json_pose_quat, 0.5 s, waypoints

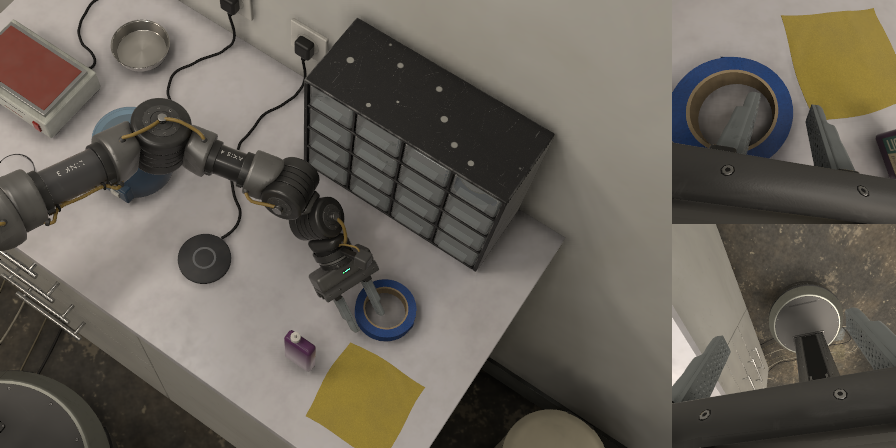R 503 53 295, 0 0 -100, 0 -100 0, 110. L 596 629 42, 72 -26 -64, -34 -94 0, 45. Camera 821 115 1661, -21 36 -91, 82 57 3
{"right": {"position": [0.503, 0.053, 0.295], "rotation": [0.000, 1.000, 0.001, 0.000], "gripper": 0.110}, "left": {"position": [0.596, 0.629, 0.042], "rotation": [0.074, 0.892, -0.158, 0.416], "gripper": 0.045}}

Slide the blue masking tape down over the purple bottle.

{"right": {"position": [0.504, 0.053, 0.295]}, "left": {"position": [0.598, 0.628, 0.024], "gripper": 0.035}}
